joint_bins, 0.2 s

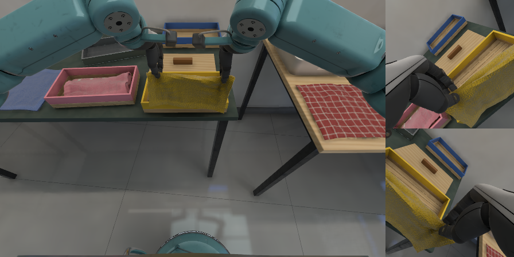R joints 95 26 -70 107 51 -100 73, 562 -84 186, 0 -1 -100, 100 -5 0, 0, tips 14 35 124, 17 50 125, 4 50 123. L joints 95 30 -70 106 54 -94 65, 571 100 187, -1 0 -100, -100 5 1, 1, tips 17 -42 122, 20 -59 125, 4 -57 124. Torso joints 207. Base. Head 0 55. Camera 184 0 469, 57 0 -82, 0 -100 0

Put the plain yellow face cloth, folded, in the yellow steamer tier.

128 128 128 128 128 128 128 0 128 128 128 128 128 128 128 128 128 128 128 128 128 128 128 128 0 128 128 128 128 128 128 128 128 128 128 128 128 128 128 128
